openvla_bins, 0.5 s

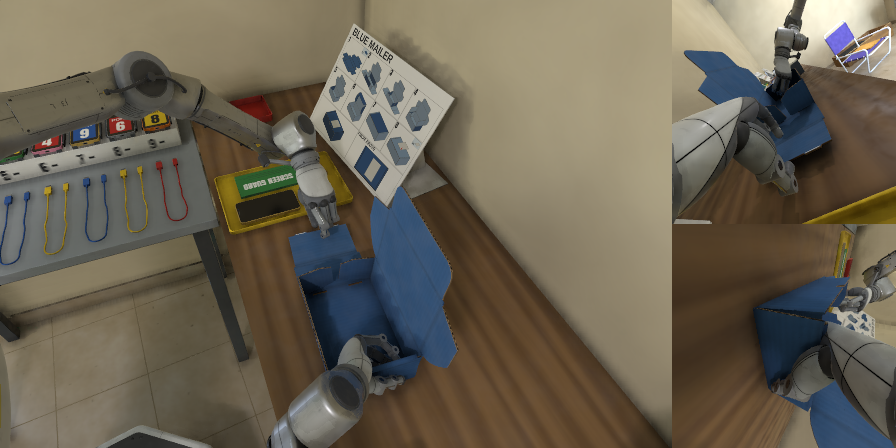R 98 262 803, 78 28 56, -38 -50 78, 5, tips 15 31 136, 25 54 133, 7 51 125, -12 45 119. L -38 17 1024, 14 87 48, -38 -40 84, 26, tips 15 -21 122, 17 -80 123, 7 -47 81, -11 -43 72. Base. Camera 795, -1 -68 -74

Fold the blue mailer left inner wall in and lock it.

128 128 128 128 128 128 0 128 128 128 128 128 128 128 128 128 128 128 128 129 139 136 128 128 128 66 128 128 128 128 128 128 128 128 128 128 128 128 128 128 128
